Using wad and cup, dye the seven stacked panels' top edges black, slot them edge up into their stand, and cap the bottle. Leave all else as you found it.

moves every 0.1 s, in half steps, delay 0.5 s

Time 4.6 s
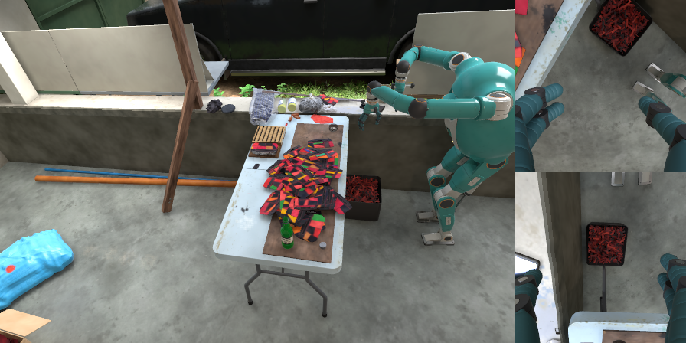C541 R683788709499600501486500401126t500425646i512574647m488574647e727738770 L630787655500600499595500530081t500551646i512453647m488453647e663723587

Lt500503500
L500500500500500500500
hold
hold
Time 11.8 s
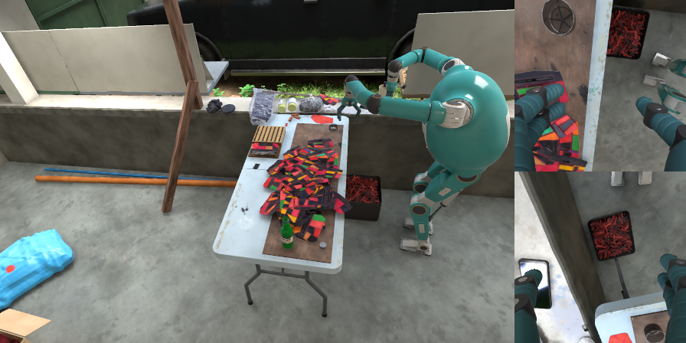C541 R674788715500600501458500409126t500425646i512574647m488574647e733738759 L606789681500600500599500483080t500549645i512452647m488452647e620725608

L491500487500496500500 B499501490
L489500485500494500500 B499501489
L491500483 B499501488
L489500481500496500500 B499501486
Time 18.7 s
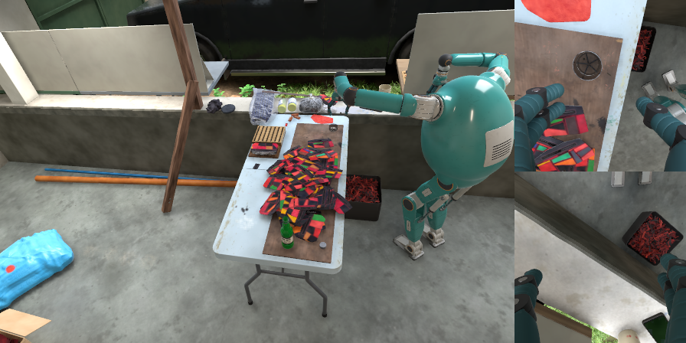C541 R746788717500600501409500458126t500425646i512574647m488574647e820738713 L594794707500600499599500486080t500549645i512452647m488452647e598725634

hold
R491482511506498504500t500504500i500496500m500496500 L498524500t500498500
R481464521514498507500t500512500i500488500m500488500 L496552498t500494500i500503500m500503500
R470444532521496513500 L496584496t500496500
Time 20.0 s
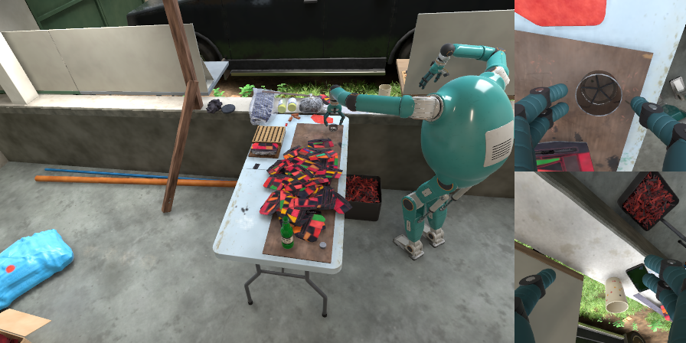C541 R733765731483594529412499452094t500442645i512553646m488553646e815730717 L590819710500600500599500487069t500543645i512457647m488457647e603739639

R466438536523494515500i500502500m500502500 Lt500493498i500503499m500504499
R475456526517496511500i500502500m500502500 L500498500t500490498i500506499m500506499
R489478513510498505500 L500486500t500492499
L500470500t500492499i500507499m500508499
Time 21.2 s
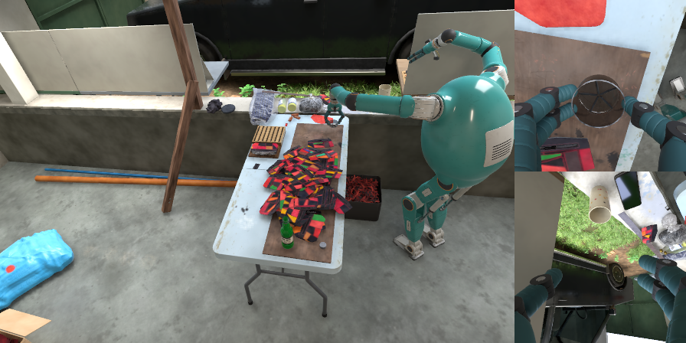C541 R717735749461571559417500445085t500448646i512550647m488550647e807724721 L590812710500600500599500487049t500533645i512467646m488466646e601735637

L533450490500422500500
L533450488498422500500
L533452488500422498500
L533452488500420498500
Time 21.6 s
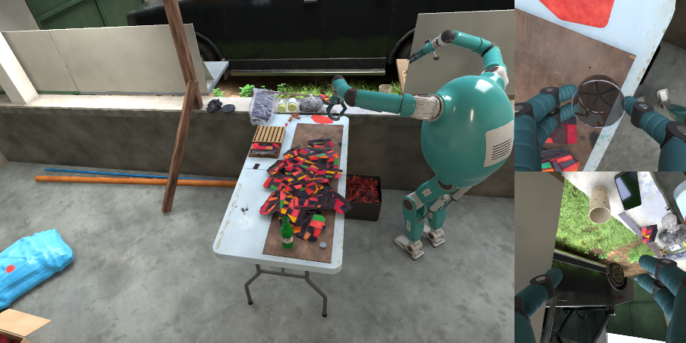C541 R717735749461571559417500445085t500448646i512550647m488550647e807725721 L595798708500600501598500521049t500533645i512467646m488466646e598726633

L533450490500422498500
L533450490500422498500e502468494
L533452490500422498500e502468494
L533452488498422500500e504470496
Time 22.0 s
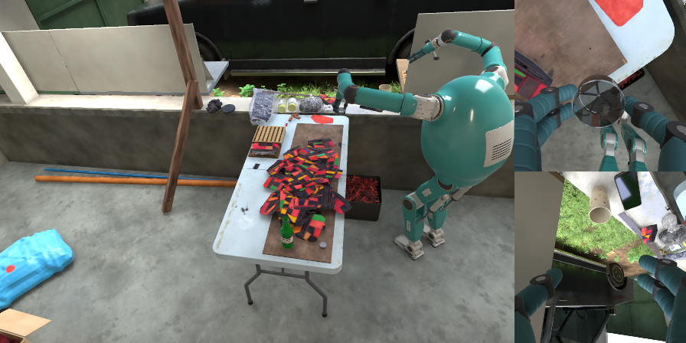C541 R717735749461571559417500445085t500448646i512550647m488550647e807725721 L602787705499600500570500572049t500533645i512467646m488466646e597720630

L533452488498422500500
L533448490500422498500
L533454488500422498500
L533452488500422500500
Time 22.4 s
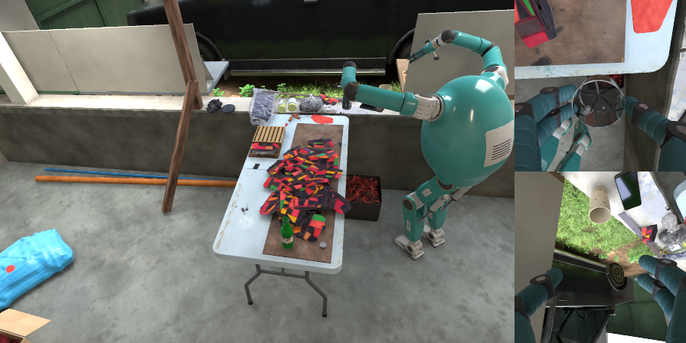C541 R717735749461571559417500445085t500448646i512550647m488550647e807724721 L608777703500600501524499597049t500533645i512467646m488466646e597715629

L533450488500422500500
L533452490500424498500
L526462492500438498500e508472500
L518474493500456498500
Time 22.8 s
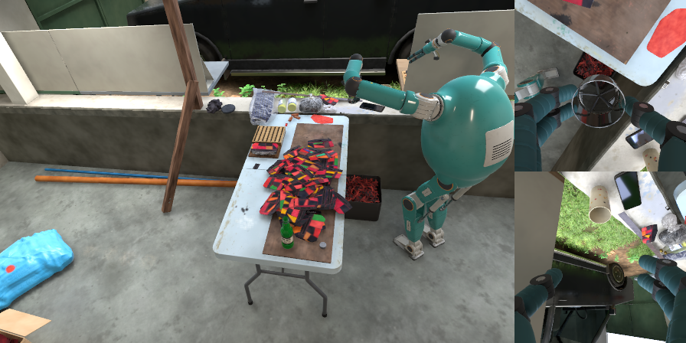C541 R717735749461571559417500445085t500448646i512550647m488550647e808724720 L617765700500600500459500591049t500533645i512467646m488466646e597707627

L510486495500476500500
hold
L500500502
hold
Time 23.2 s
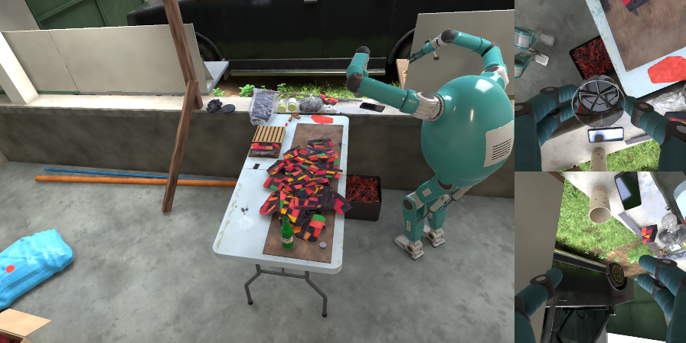C541 R717735749461571559417500445085t500448646i512550647m488550647e808724720 L623756698500600501420499560049t500533645i512467646m488466646e598703627

L500500500
B500501503
B499503507
B499505513
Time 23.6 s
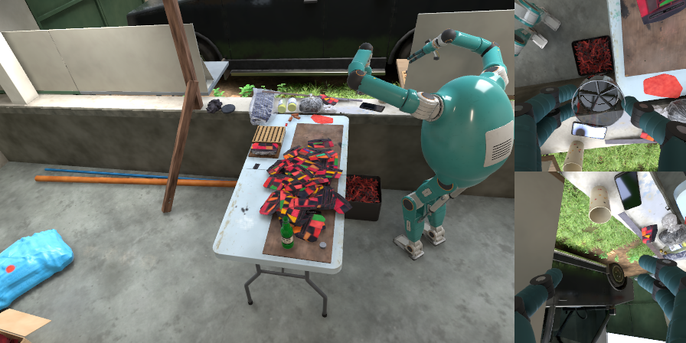C541 R717735749461571559417500445085t500448646i512550647m488550647e807725721 L625752697500600501409499541049t500533645i512467646m488466646e599700627

B498506518
B498508523
B497510528
B497512534
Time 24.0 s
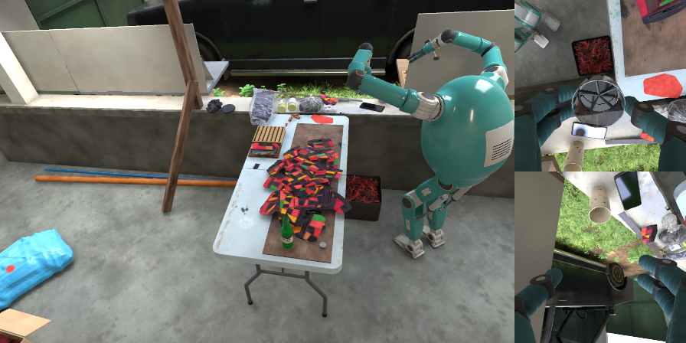C541 R717735749461571559417500444085t500448646i512550647m488550647e807725721 L625752697500600500409500541049t500533645i512467646m488466646e599700626

B496514539
B495515543
B495517547
B495518552
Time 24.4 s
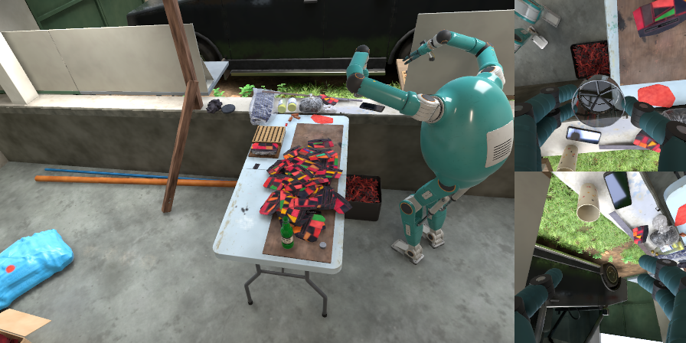C541 R705735746457571556421500439085t500448646i512550647m488550647e795725724 L617752688500600500407500536049t500533645i512467646m488466646e595700614

B494520556
B493521560
B493522564
B493523567
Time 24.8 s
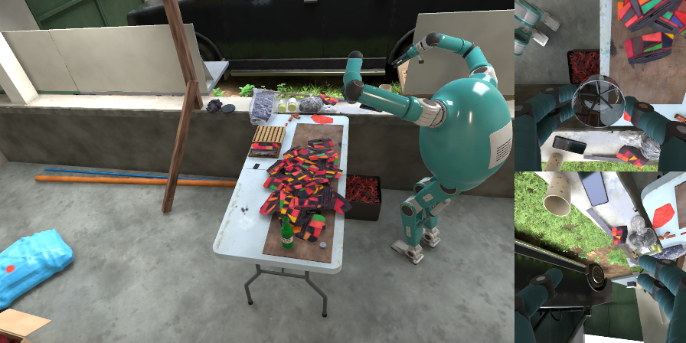C541 R683735737451571550429500430085t500448646i512550647m488550647e774725726 L603752669500600500403500524049t500533645i512467646m488466646e590700591

B492525570
B491526573
B491526576
B491527578
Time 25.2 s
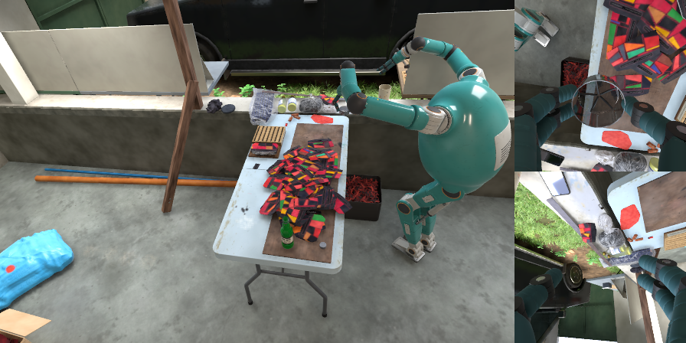C541 R658735723444571542440500420085t500448646i512550647m488550647e753725727 L590752644500600500400500509049t500533645i512467646m488466646e589700568

B491528579
B491528581
B490529583
B490529584
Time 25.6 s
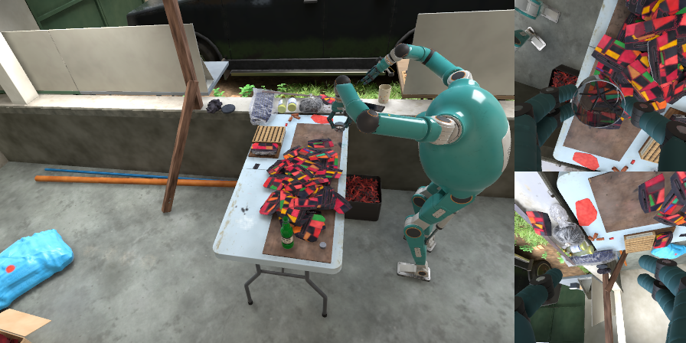C541 R624735693435571527461500408085t500448646i512550647m488550647e710725718 L576752599500600500401500484049t500533645i512467646m488466646e595700521

B490530585
B490530585
B490530585
B490529585
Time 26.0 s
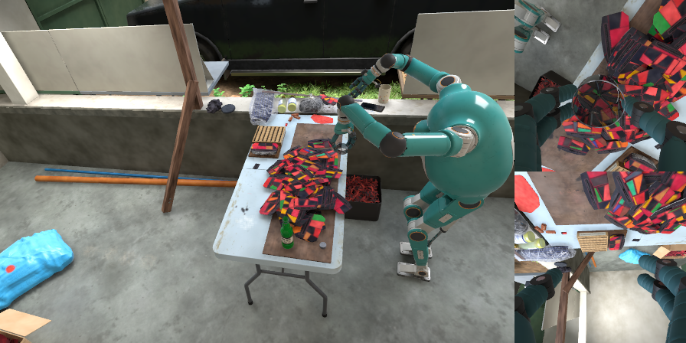C541 R597735655430571511485500401085t500448646i512550647m488550647e674725700 L574752553500600500408500461049t500533645i512467646m488466646e611700481

B490529584
B490529584
B491528582
B491528580
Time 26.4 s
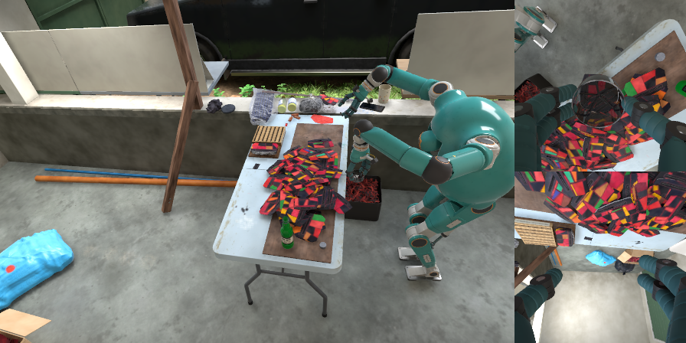C541 R580735609430571492511500401085t500448646i512550647m488550647e643725673 L584752504499600500421500438049t500533645i512467646m488466646e639700444

B491527578
B491527576
B492526573
B492525571
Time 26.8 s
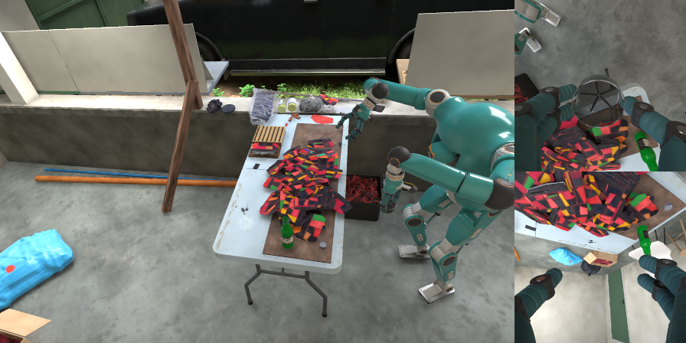C541 R575735561434571474536500407085t500448646i512550647m488550647e619725639 L606752460499600500440500420049t500533645i512467646m488466646e674700417

B492523568
B493522564
B494521560
B494520557
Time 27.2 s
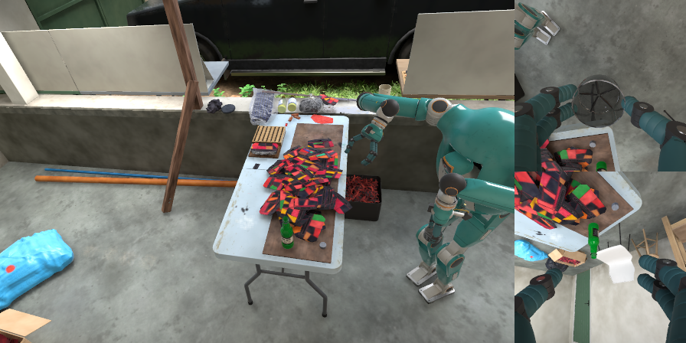C541 R582735516442571460557500418085t500448646i512550647m488550647e607725603 L636752426499600500461500408049t500533645i512467646m488466646e712700400

B494519553
B495517548
B496515544
B496514539
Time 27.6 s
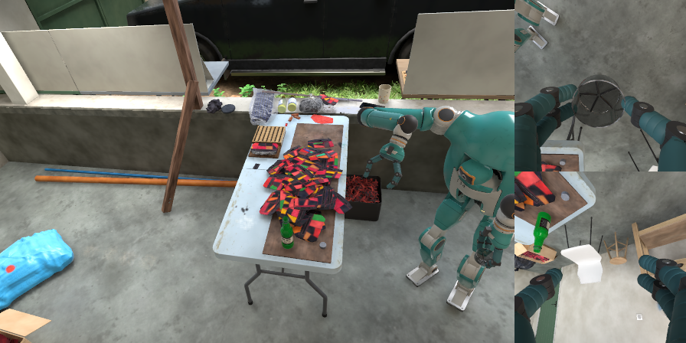C541 R596735481452571449573500432085t500448646i512550647m488550647e602725571 L667752403499600500480500402049t500533645i512467646m488466646e745700393

B496512534
B497510529
B498509525
B498507519
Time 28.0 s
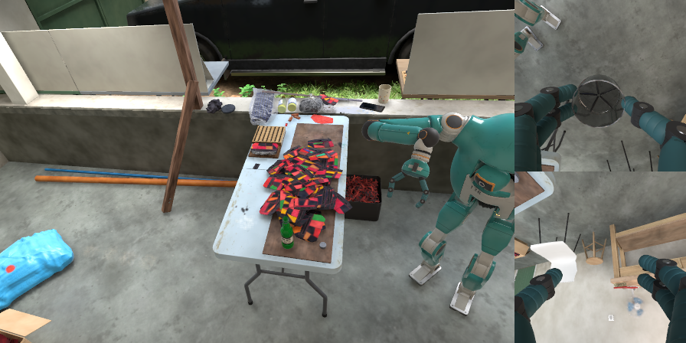C541 R610735458459571442582500442085t500448646i512550647m488550647e603725552 L691752391499600500494500400049t500533645i512467646m488466646e766700393

B499505514
B499503508
hold
hold
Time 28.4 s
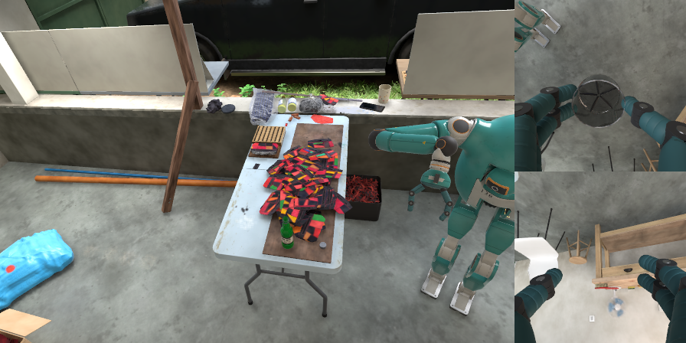C541 R624735441466571438588500452085t500448646i512550647m488550647e606725532 L712752384500600500506500400049t500533645i512467646m488466646e788700394

hold
hold
hold
hold
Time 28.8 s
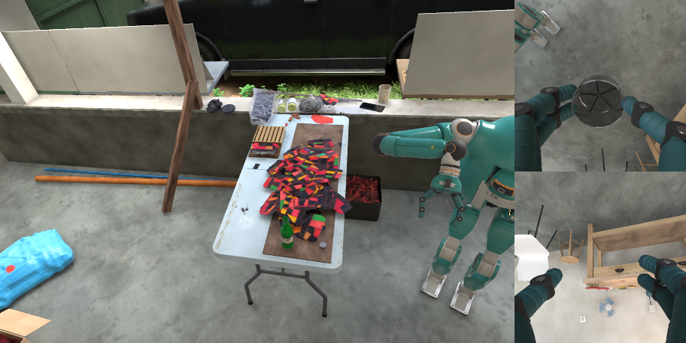C541 R628735436469571437590500456085t500448646i512550647m488550647e607725528 L719752382500600500509500400049t500533645i512467646m488466646e793700395

hold
hold
B501501498
B503504494
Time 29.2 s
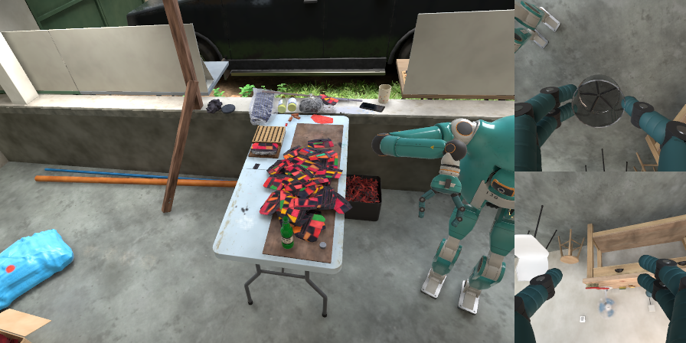C541 R628735436469571437590500456085t500448646i512550647m488550647e607725528 L719752383500600500509500400049t500533645i512467646m488466646e793700395

B506507489
B508510484
B511512480
B513515476
B515517471
B517520467
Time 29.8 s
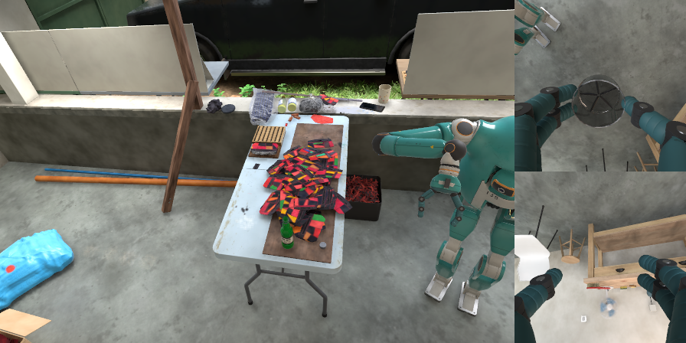C541 R627735436468571437589500454085t500448646i512550647m488550647e608725529 L717752382500600499508499400049t500533645i512467646m488466646e791700392

B519522464
B521524460
B523526457
B526528453
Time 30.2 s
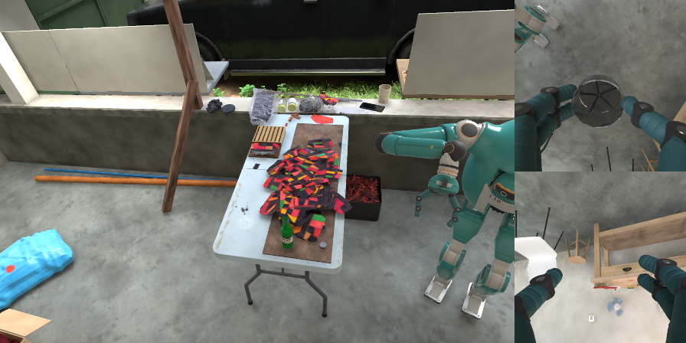C541 R624735437463571440585500448085t500448646i512550647m488550647e611725531 L709752376500600499500499400049t500533645i512467646m488466646e784700381

B527529450
B528531448
B530532446
B531533443
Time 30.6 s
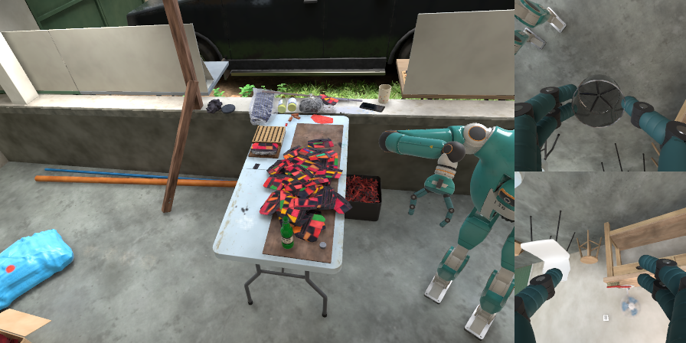C541 R618735439456571445578500438085t500448646i512550647m488550647e617725533 L695752367500600500488499401049t500533645i512467646m488466646e770700364

B532535440
B533536439
B534536439
B534537438
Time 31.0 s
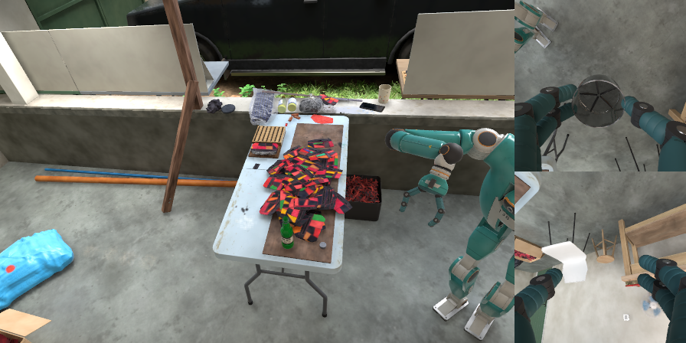C541 R611735442448571452568500426085t500448646i512550647m488550647e625725535 L676752359500600500473500404049t500533645i512467646m488466646e749700344

B534537437
B534537436
B535537436
B535537437
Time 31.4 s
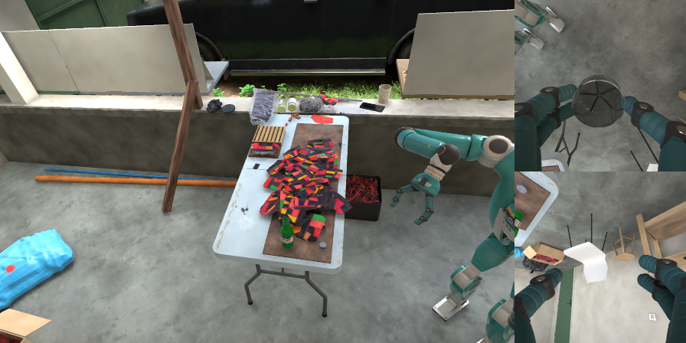C541 R603735447440571463553500415085t500448646i512550647m488550647e634725536 L652752353500600500455500411049t500533645i512467646m488466646e721700325

B534537438
B533536438
B533535440
B532534442
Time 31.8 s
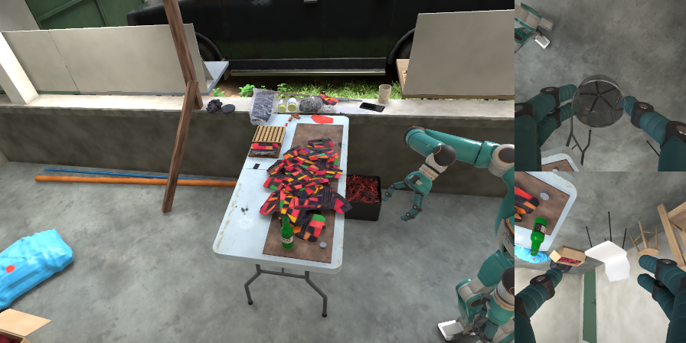C541 R596735454434571475535500406085t500448646i512550647m488550647e644725535 L626752353500600500439500421049t500533645i512467646m488466646e688700311

B531534444
B529532446
B527531448
B526529451
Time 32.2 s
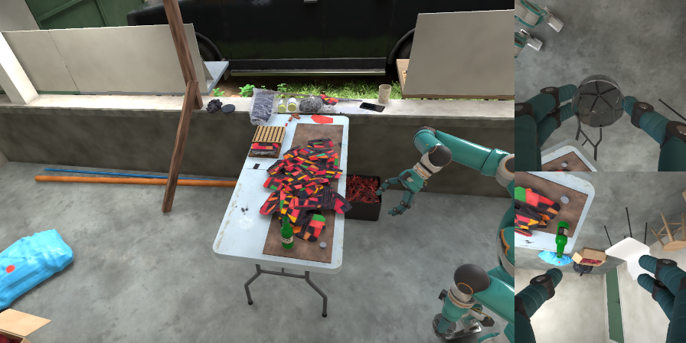C541 R591735460431571487519500402085t500448646i512550647m488550647e651725533 L603752356500600500426500432049t500533645i512467646m488466646e662700305

B525527454
B523525458
B521523461
B519521464
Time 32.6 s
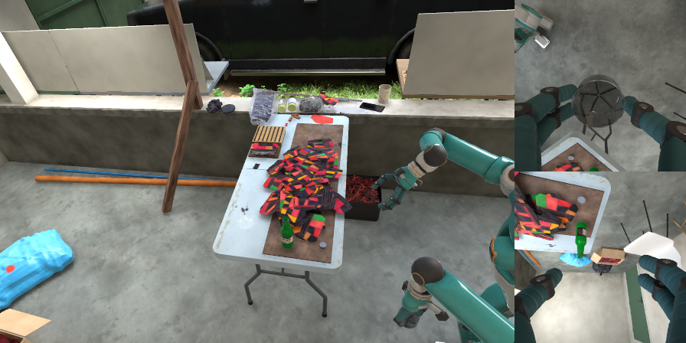C541 R587735469429571500500500400085t500448646i512550647m488550647e661725529 L579752364500600500415500448049t500533645i512467646m488466646e623700303

B516519468
B514517473
B512515477
B510512481
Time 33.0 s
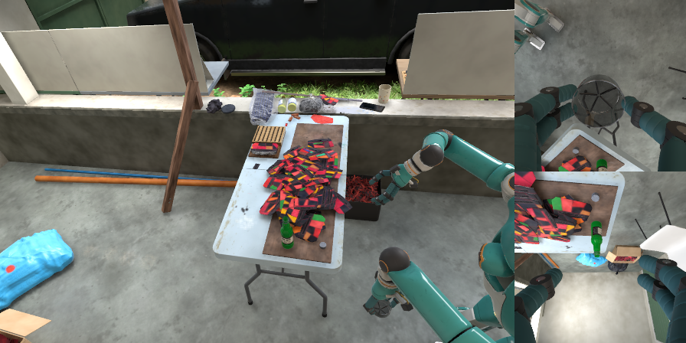C541 R585735475430571508488500401085t500448646i512550647m488550647e665725526 L565752372500600500409500458049t500533645i512467646m488466646e604700306

B508509485
B505506490
B502503495
hold
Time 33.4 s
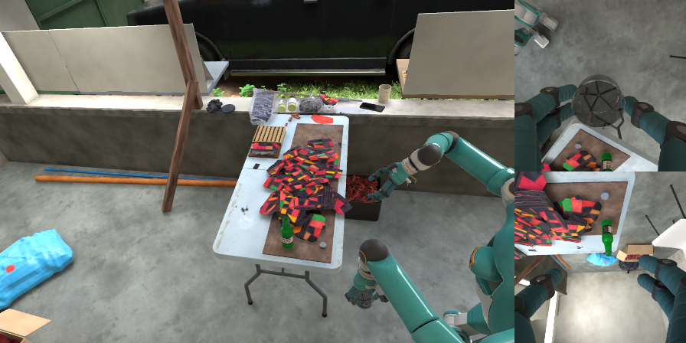C541 R585735479431571515479500402085t500448646i512550647m488550647e669725522 L555752378500600500406500467049t500533645i512467646m488466646e587700309

hold
hold
hold
hold
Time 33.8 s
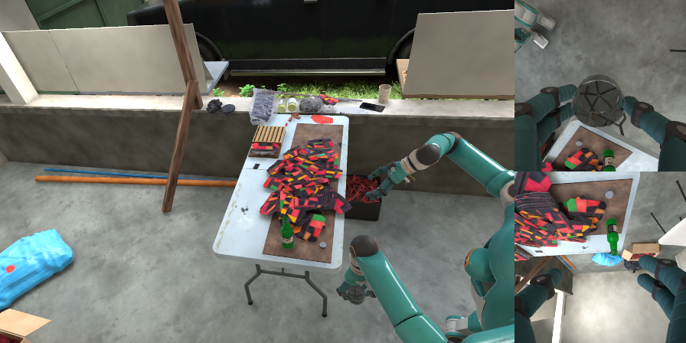C541 R584735481432571518475500403085t500448646i512550647m488550647e671725521 L550752382500600500404500471049t500533645i512467646m488466646e578700312

hold
hold
hold
B502501499
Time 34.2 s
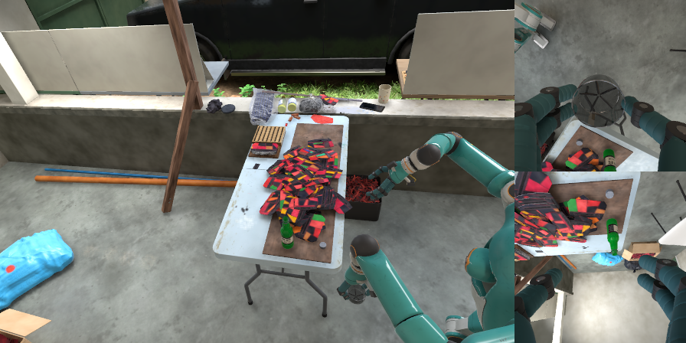C541 R585735481432571518475500403085t500448646i512550647m488550647e671725521 L551752382499600500404500471049t500533645i512467646m488466646e578700312

B505503498
B508506497
B511507496
B514509496
B516511495
B518512493
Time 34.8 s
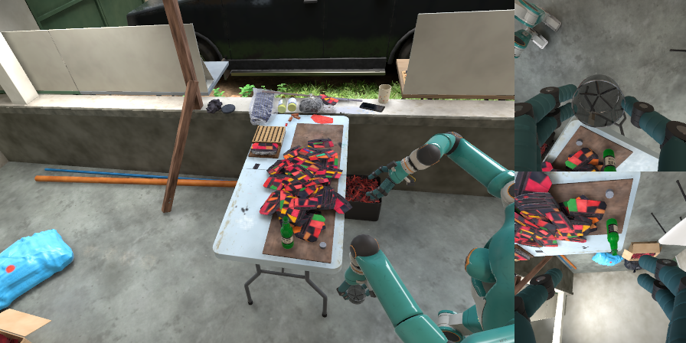C541 R584735481432571518475500403085t500448646i512550647m488550647e671725521 L551752382499600500404499471049t500533645i512467646m488466646e578700312

B521514492
B524516492
B527517491
B529519489
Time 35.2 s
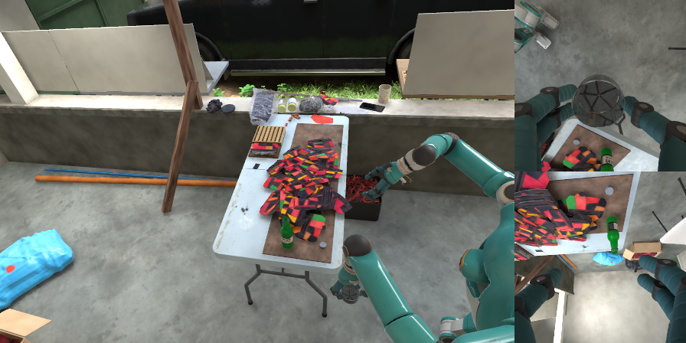C541 R579735482432571519474500404085t500448646i512550647m488550647e665725519 L544752382499600500404499472049t500533645i512467646m488466646e569700312

B531520488
B534522488
B536523488
B538525487
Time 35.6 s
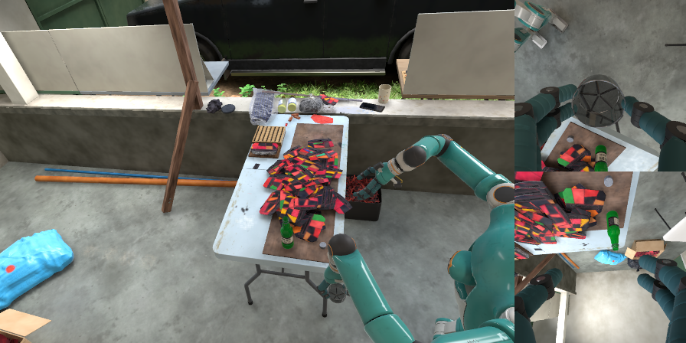C541 R570735482432571520471500404085t500448646i512550647m488550647e656725518 L533752384499600500403499474049t500533645i512467646m488466646e555700313

B540526486
B543528485
B545529484
B547530483
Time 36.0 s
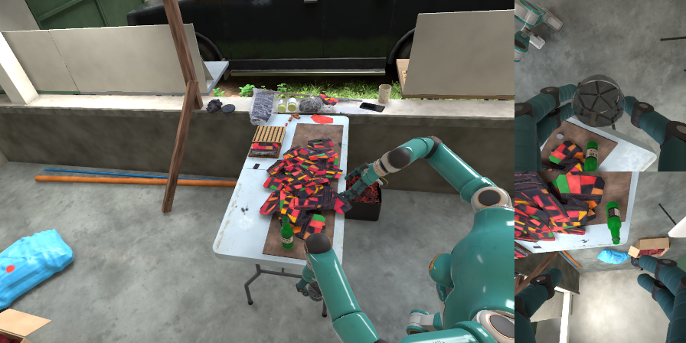C541 R557735483433571523468500405085t500448646i512550647m488550647e644725516 L516752386499600500403499478049t500533645i512467646m488466646e535700315

B548531483
B549532482
B551533482
B553534481
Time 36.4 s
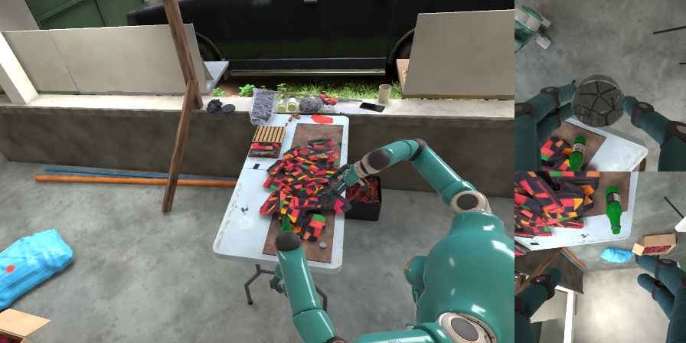C541 R543735485434571525464500407085t500448646i512550647m488550647e632725514 L498752390499600500402499481049t500533645i512467646m488466646e517700317

B555534481
B556535480
B557536480
B558537479
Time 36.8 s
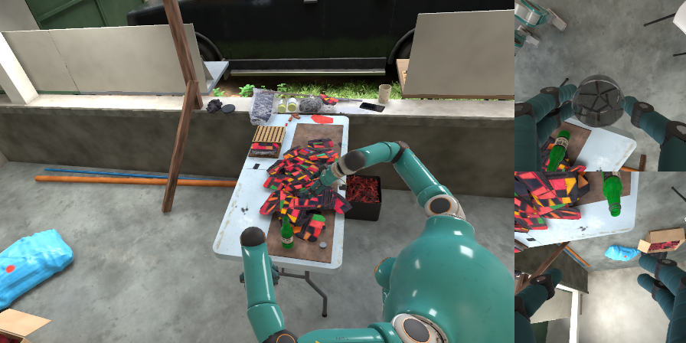C541 R523735488436571529459500409085t500448646i512550647m488550647e615725513 L473752396499600500401499487049t500533645i512467646m488466646e489700322

B559538479
B559539479
B560539479
B560538479
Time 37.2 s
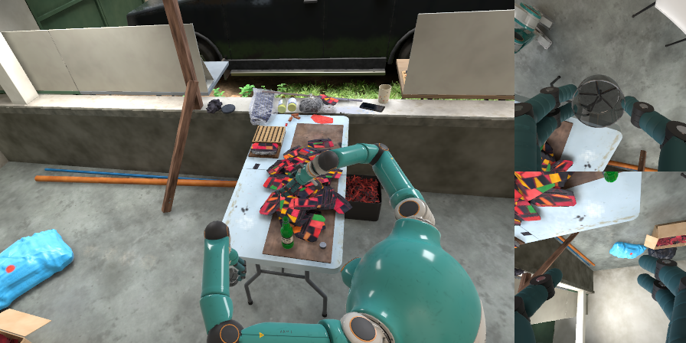C541 R499735494438571533453500412085t500448646i512550647m488550647e589725512 L443752405500600500400500493049t500533645i512467646m488466646e449700332

B561538479
B561539478
B562540478
B561539478
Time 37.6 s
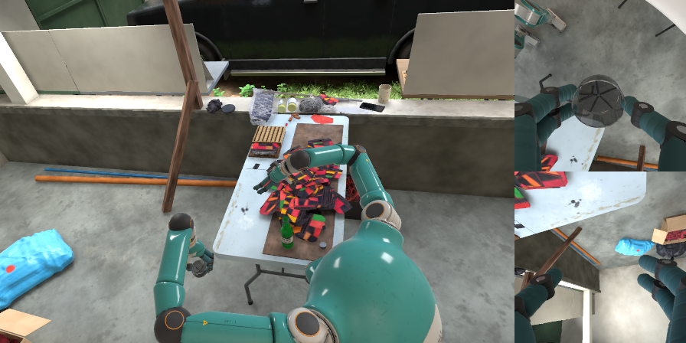C541 R475735501440571537448500415085t500448646i512550647m488550647e567725513 L414752416500600500400500500049t500533645i512467646m488466646e415700342

B561539478
B561539479
B561539479
B560538479
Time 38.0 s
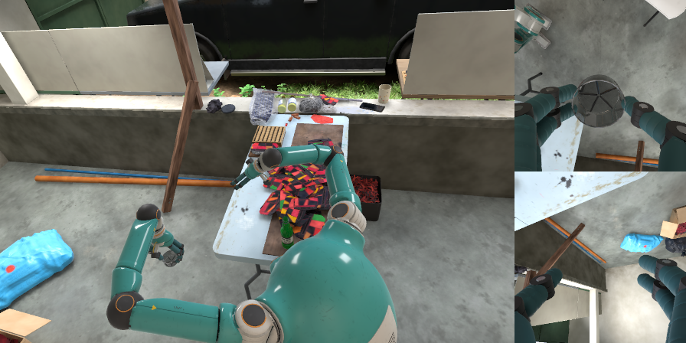C541 R452735510442571541442500418085t500448646i512550647m488550647e544725516 L385752429500600500400499507049t500533645i512467646m488466646e382700355

B560538479
B559538479
B557537479
B556536480
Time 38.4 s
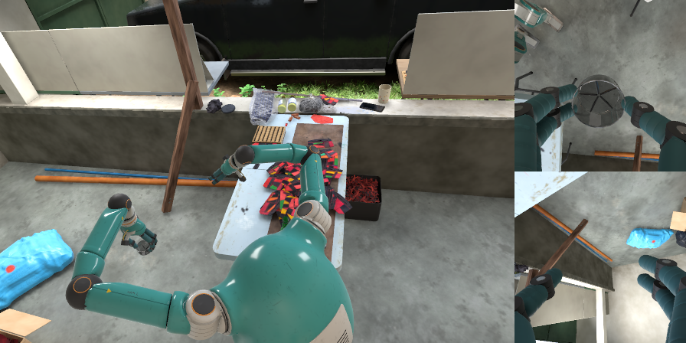C541 R429735520445571545437500422085t500448646i512550647m488550647e521725520 L357752444500600500401499513049t500533645i512467646m488466646e349700371

B556535480
B555535481
B553534481
B552533482
